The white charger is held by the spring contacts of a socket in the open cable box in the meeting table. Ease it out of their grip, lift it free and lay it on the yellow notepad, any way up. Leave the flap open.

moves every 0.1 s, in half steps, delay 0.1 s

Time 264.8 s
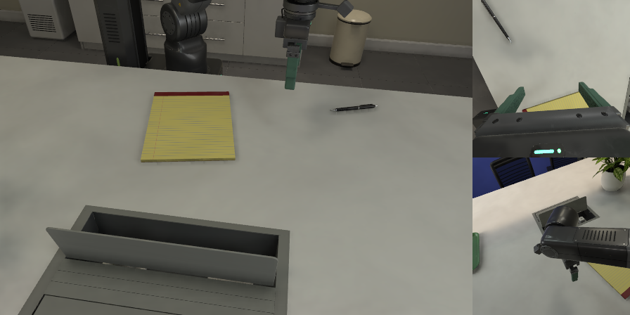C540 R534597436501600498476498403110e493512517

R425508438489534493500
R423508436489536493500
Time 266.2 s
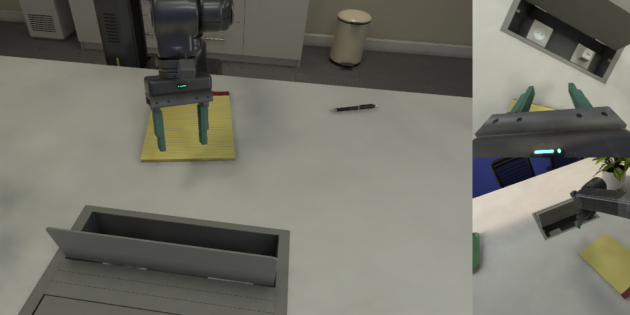C540 R477610385504595470407493465069e475521492

R434534434489536495500
R438538435489536495500
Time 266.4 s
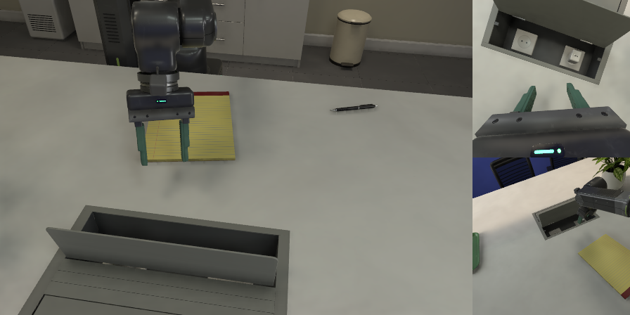C540 R470613378502594467403494478062e473525486

R442544436489536493500
R447552438489536493500
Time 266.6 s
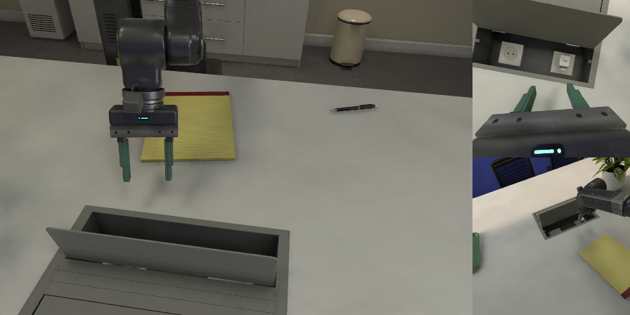C540 R463618370499593463400496492062e471530480

R460556447491530496500
R471554458493524496500
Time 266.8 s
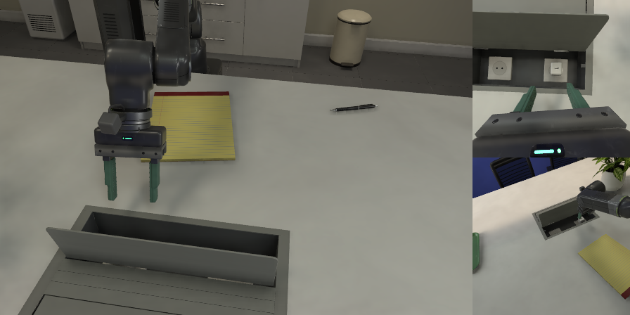C540 R457624364496592460400498505062e469536475

R484542471495516497500
R494528484
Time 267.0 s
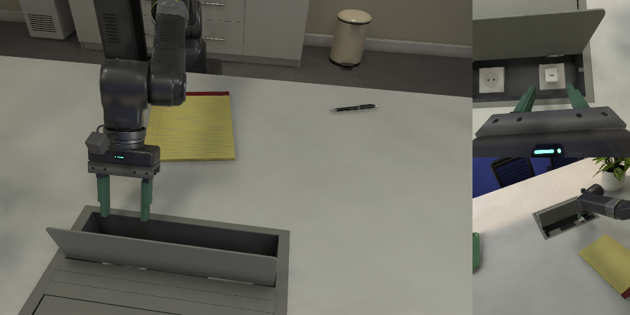C540 R454630359494591459401500513062e468541470

R500514492
R500506498
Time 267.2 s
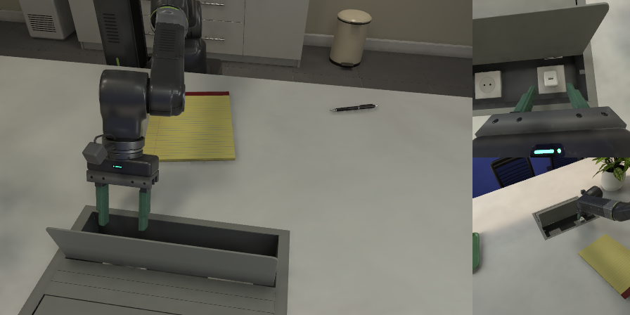C540 R454632358494591458401500515062e468544468

hold
hold
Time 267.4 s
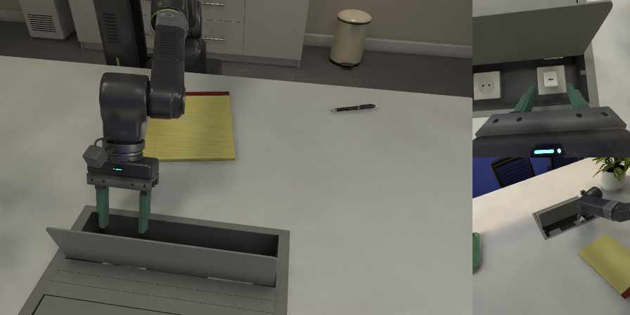C540 R454633357494591458401500514062e468545467

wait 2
R501496504
hold
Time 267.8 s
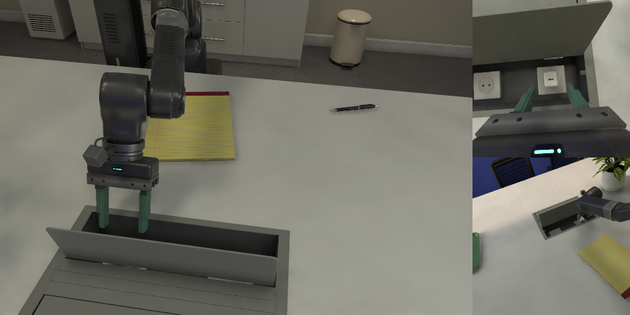C540 R454633358494591458401500514062e468545467

hold
hold
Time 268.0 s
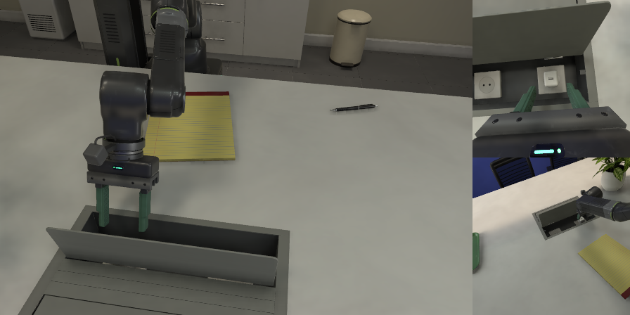C540 R454632358494591458401500514062e468544468

R500504498
R499510496
R498518491
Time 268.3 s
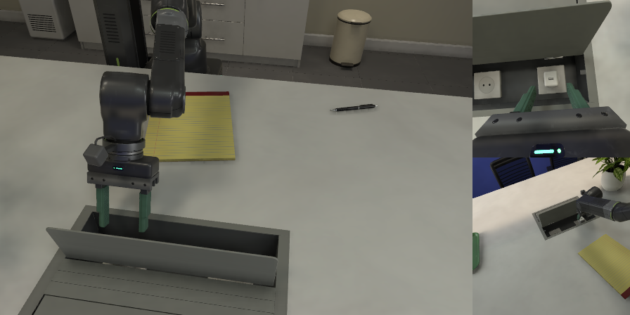C540 R454633358494591458401500514062e468545467

R499526485
R498538481
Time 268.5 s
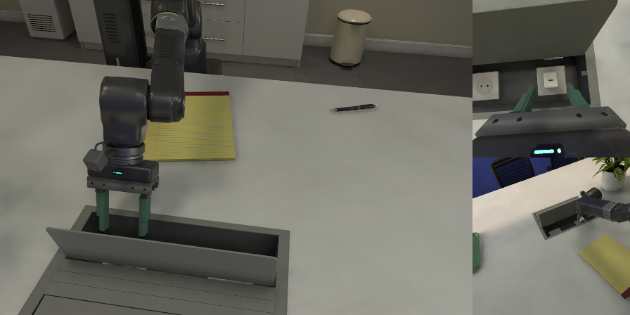C540 R454635357494591458401500514062e468546466

R497544479
R497540481
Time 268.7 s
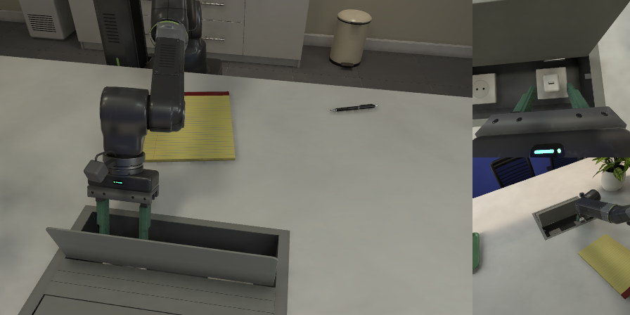C540 R454639354494591458401500514062e468550464

R498534485
R498522491
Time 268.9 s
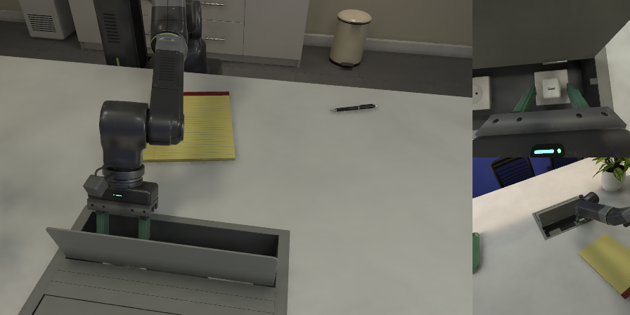C540 R453644352494591459401500514062e468555461

R499512496
hold
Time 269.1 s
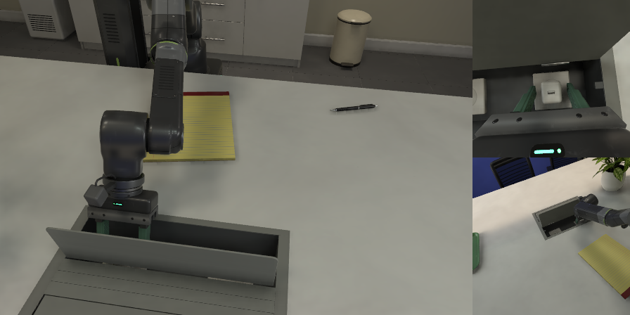C540 R453647351494591459401500514062e468557460

R500500500
R500498502500500500460
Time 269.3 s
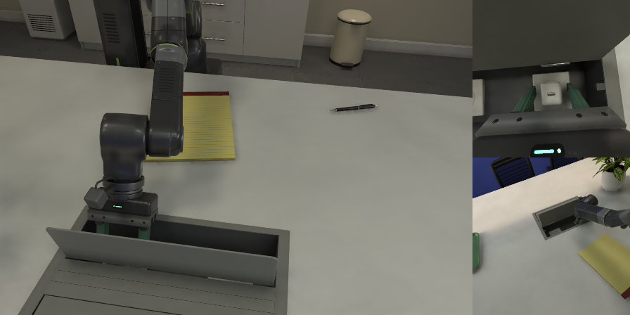C540 R453648350494591458401500514062e468558459

R500500502500500500460
R500498502500500500460
hold
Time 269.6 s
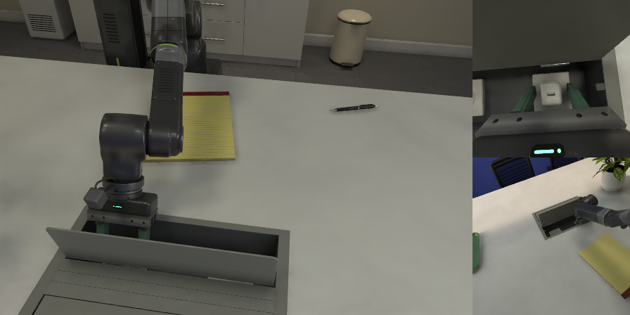C540 R453648350494591458401500514062e468558459

hold
R501498502500500500460
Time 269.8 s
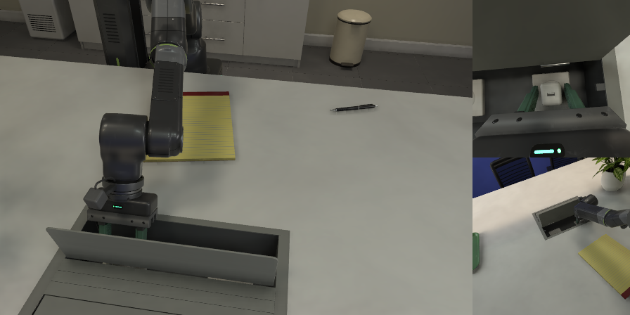C540 R453648350494591458401500514041e468558459

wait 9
R502496500
R502494500
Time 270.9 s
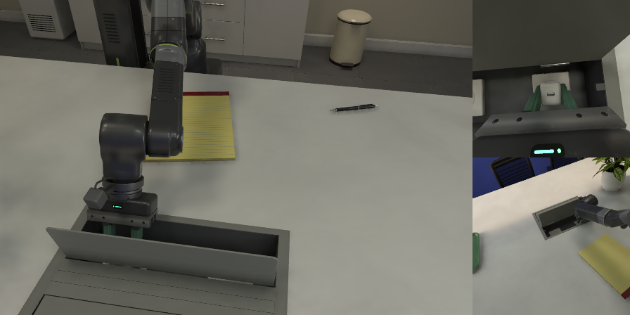C540 R453648350494591458401500514035e468558459

R502490500
R501486502
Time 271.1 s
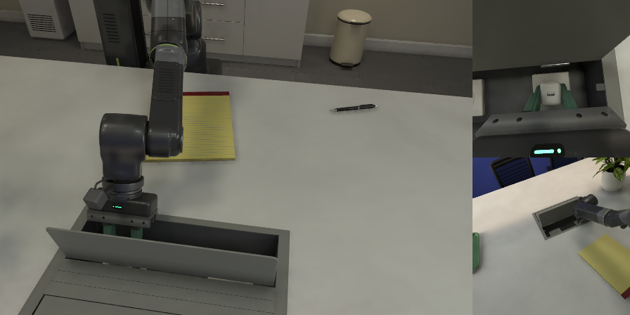C540 R453648350494591459401500514035e468558459

R501482502
R501478502
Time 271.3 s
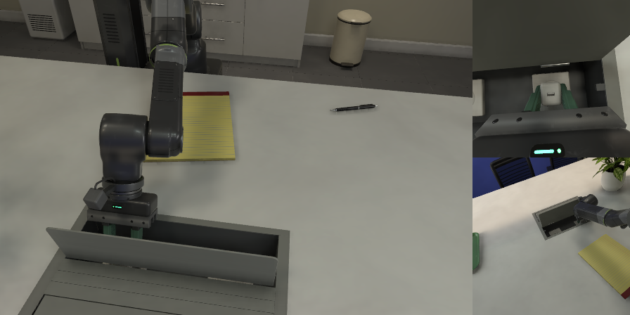C540 R453648350494591459401500514035e468558459

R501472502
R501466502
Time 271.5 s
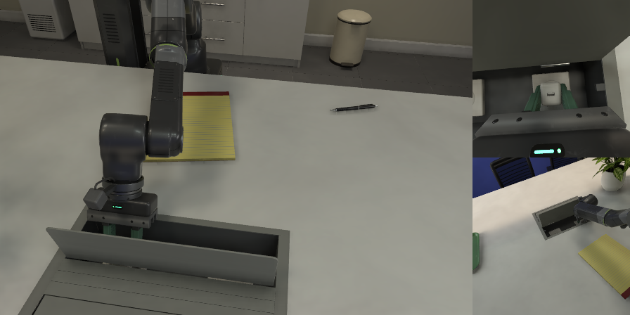C540 R453647350494591459401500514035e468558459

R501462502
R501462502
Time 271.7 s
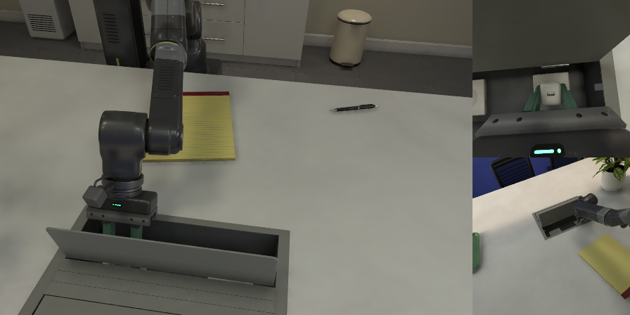C540 R453645350494591459401500514035e468557460

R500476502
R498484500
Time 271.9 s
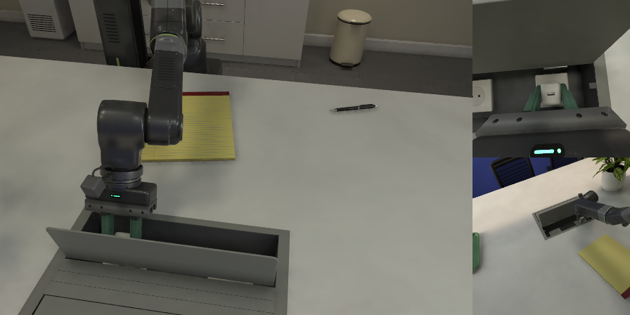C540 R453641351494591458401500514036e468555461

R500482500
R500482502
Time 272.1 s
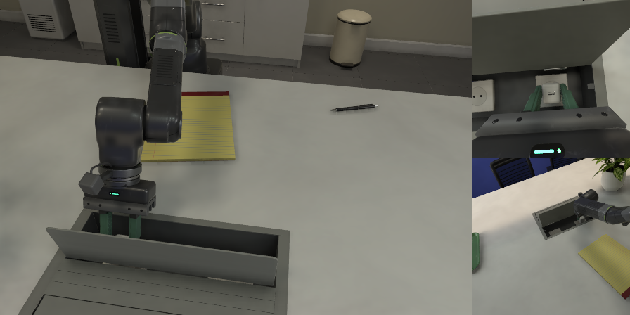C540 R453639350494591459401500514036e468555461

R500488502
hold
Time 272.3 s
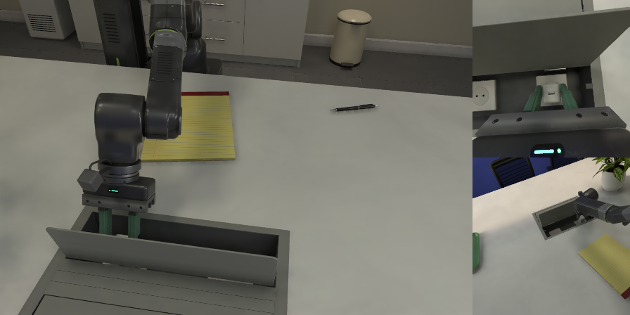C540 R453638350494591459401500514036e468554461

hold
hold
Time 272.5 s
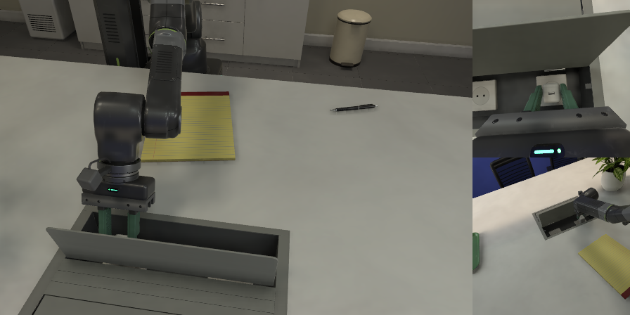C540 R453638350494591459401500514036e468554461

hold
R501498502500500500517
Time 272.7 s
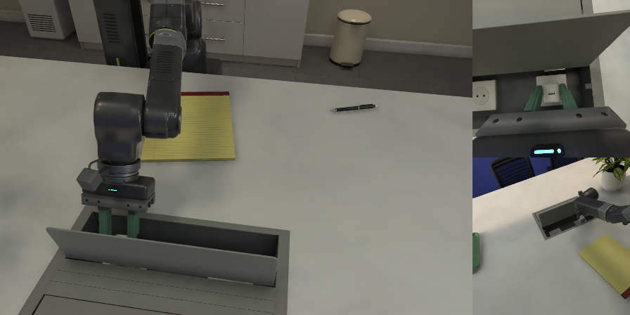C540 R453638350494591459401500514035e468554461

hold
hold
hold
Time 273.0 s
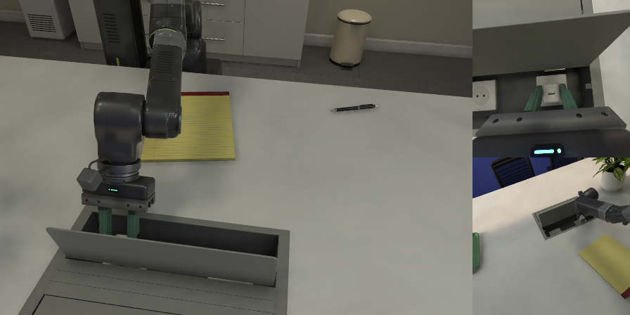C540 R453638350494591459401500514038e468554461

hold
R500498500
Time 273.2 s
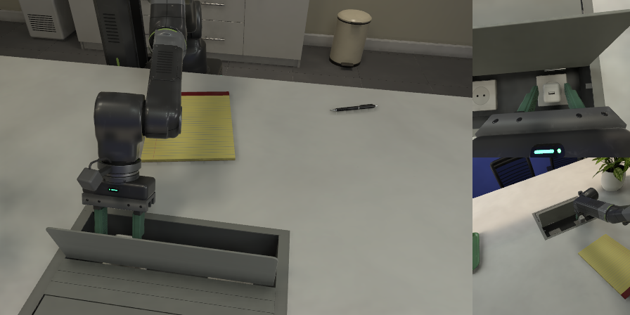C540 R453638350494591459401500514052e468554461

hold
R500506502
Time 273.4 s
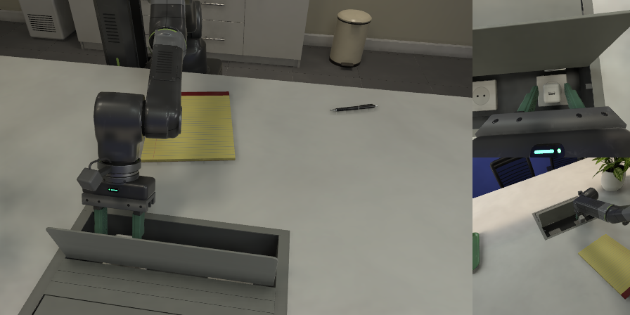C540 R453638350494591459401500514052e468554461

R500514502
R500522502
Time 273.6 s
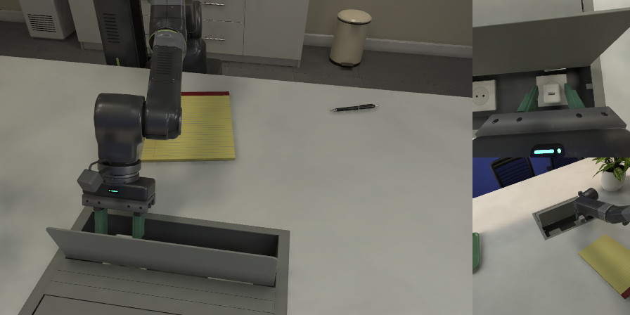C540 R453639350494591459401500514052e468554461

R500522502
R500520502
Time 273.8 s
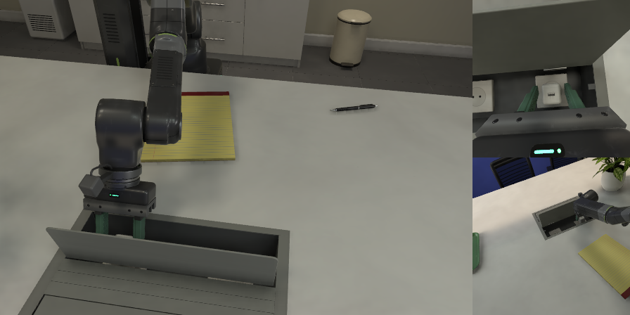C540 R453641350494591459401500514052e468555461

R501516502
R501510502
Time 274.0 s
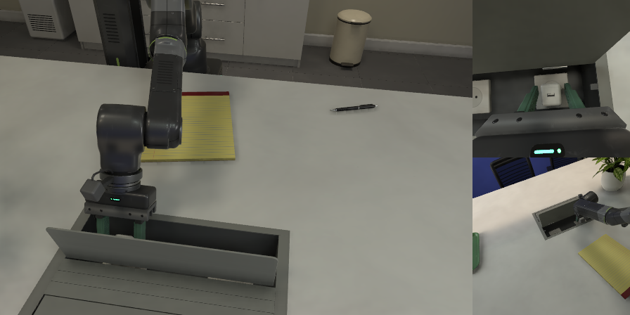C540 R453644350494591459401500514052e468556460

hold
hold
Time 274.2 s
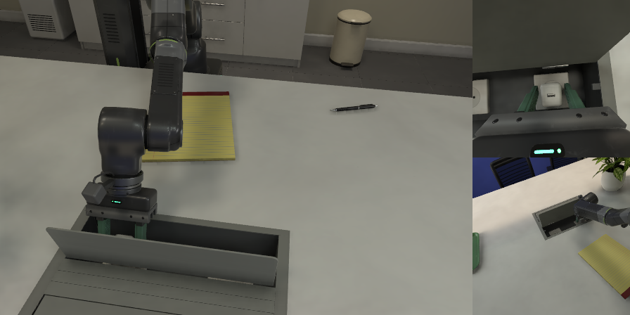C540 R453645350494591459401500514052e468557460

R500498502500500502460
R500498502500500502460
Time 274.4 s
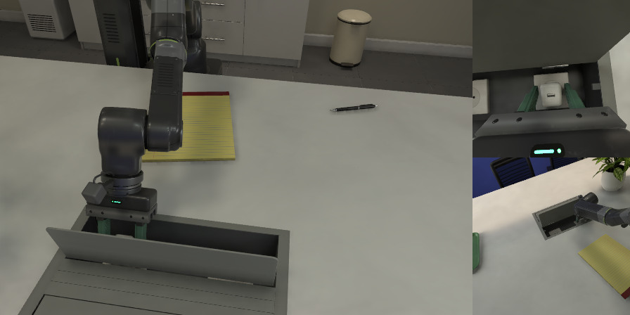C540 R453645350494591459401500514052e468557460

R502498500498500500460
hold
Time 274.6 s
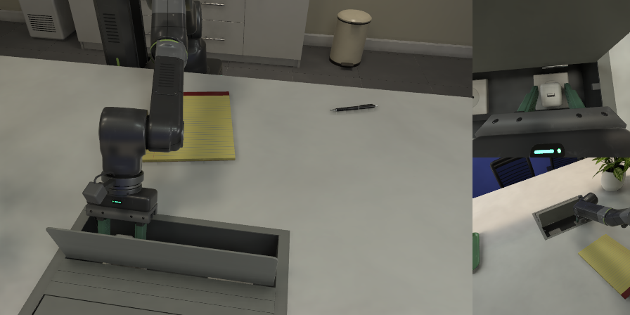C540 R453645350494591458401500514048e468557460

R500498502500500500463
hold
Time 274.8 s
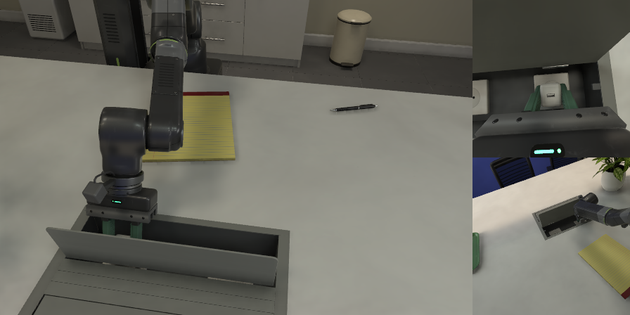C540 R453645350494591458401500514035e468556460

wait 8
R498496501
R498492501
R500490502
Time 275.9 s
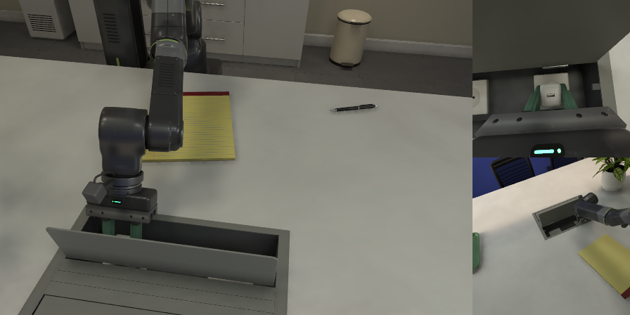C540 R453645350494591458401500514035e468556460

R500488502
R500488502
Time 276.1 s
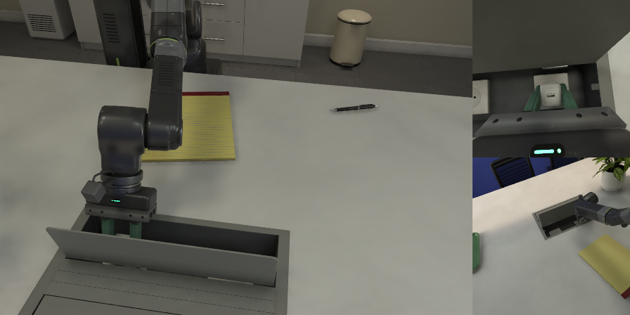C540 R453644350494591458401500514035e468556460

R500486502
R500486502
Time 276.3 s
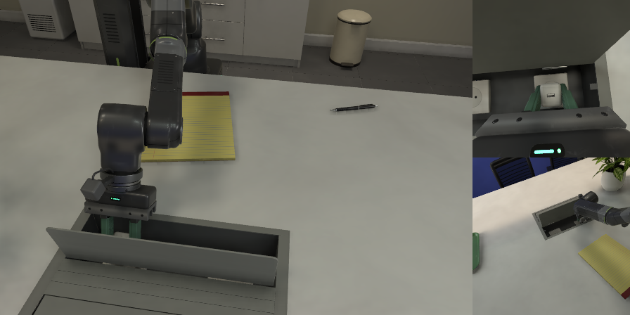C540 R453643350494591458401500514035e468556460

R502484500
R502480500
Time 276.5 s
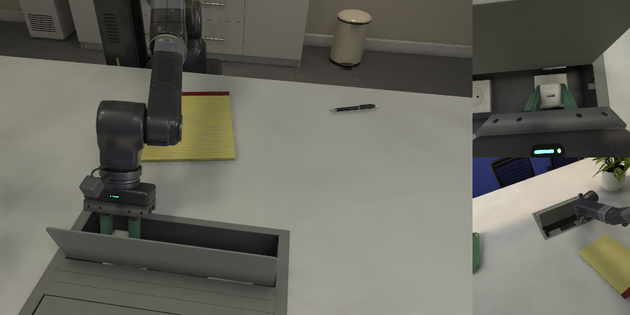C540 R453641350494591458401500514035e468555461

R501478502
R500482502
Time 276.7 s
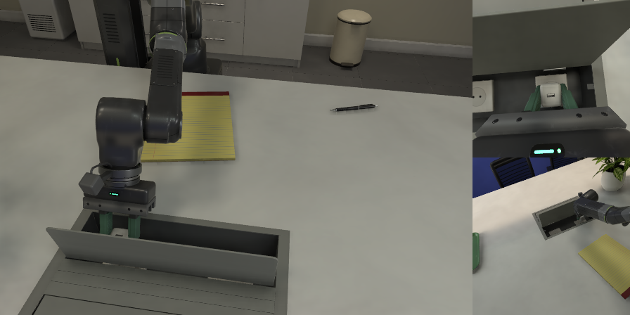C540 R453639350494591458401500514035e468554461

R500484502
hold
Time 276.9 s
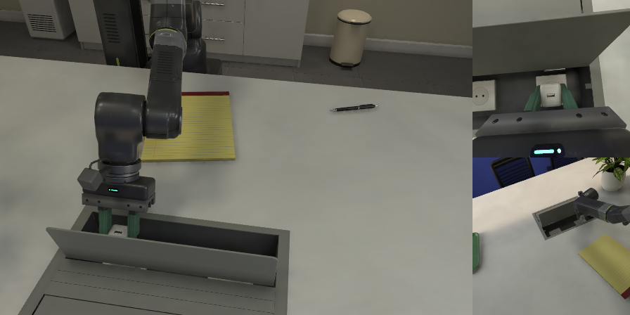C540 R453637350494591458401500514035e468554462

hold
hold
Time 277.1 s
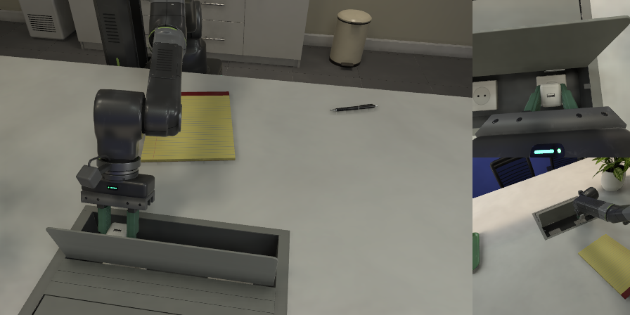C540 R453636350494591458401500514035e468553462

hold
R500488502
R501474504
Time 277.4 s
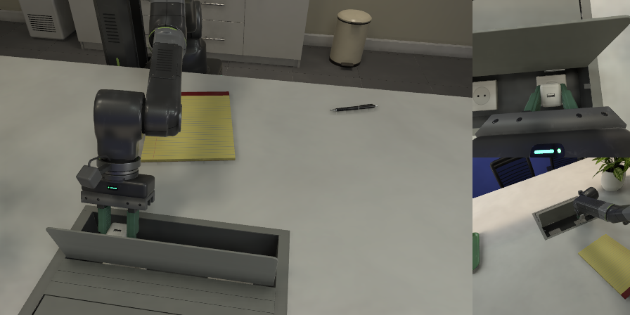C540 R453637350494591458401500514035e468553462

R503452511503500497500
R505438520510504494500
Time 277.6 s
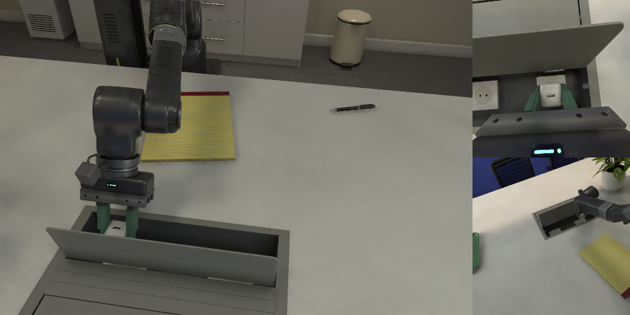C540 R453634350494591458401500514035e468552462

R506434532519508490500
R511442546526512486500
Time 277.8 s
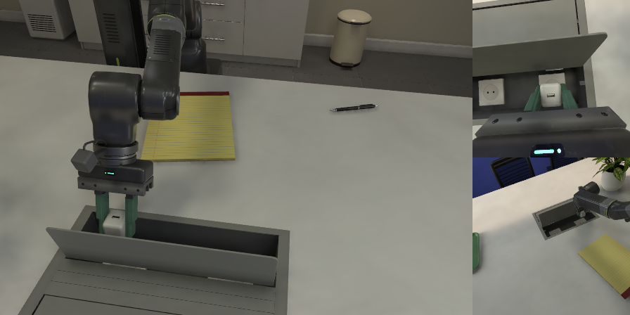C540 R453627352495592461401501516035e467549464

R514450559529514482500
R516458568531514481500
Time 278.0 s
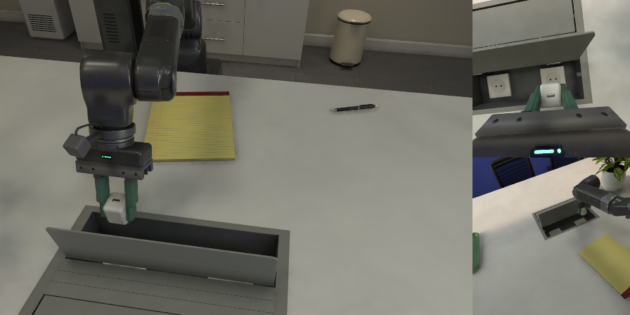C540 R455621357498595470402505520035e467548465

R517468574534514480500
R520476579534514480500
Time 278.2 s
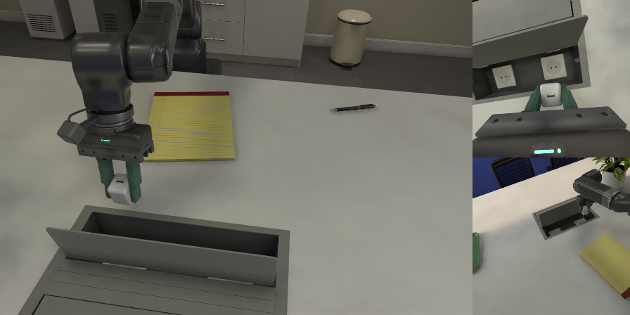C540 R456617364504598481404509526035e466546467

R521482581531512481500
R521488583531512481500
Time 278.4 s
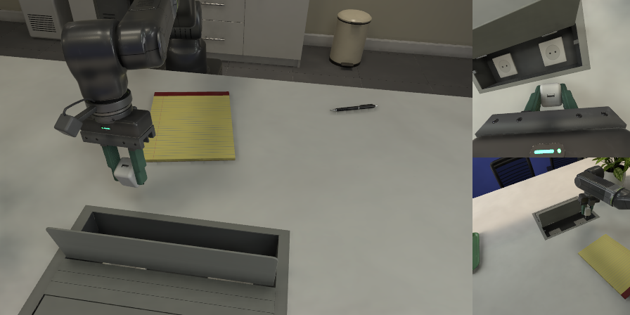C540 R458614372511599492406513533035e465543468

R521492583533514481500
R521496583533514481500
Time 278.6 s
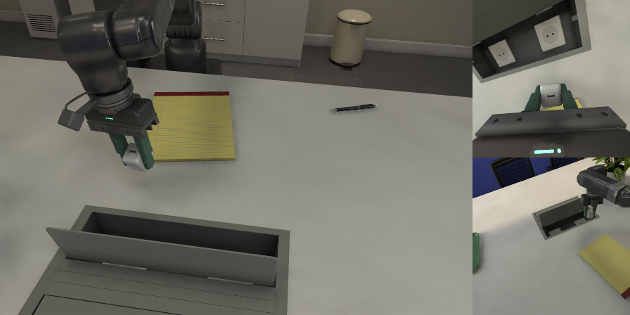C540 R460613381517598503409515538035e464540470

R521496581531514481500
R521498581531514481500
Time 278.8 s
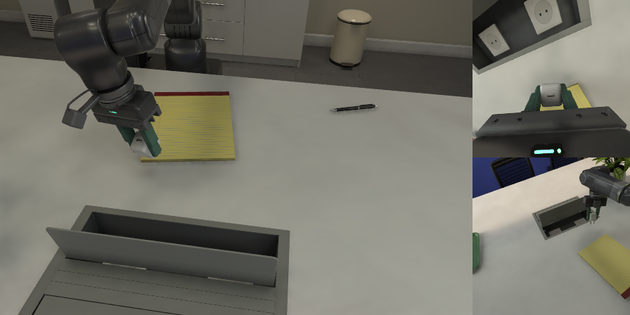C540 R463612390524596514412516545035e463538472

R521498581533514481500
R521502581533514481500
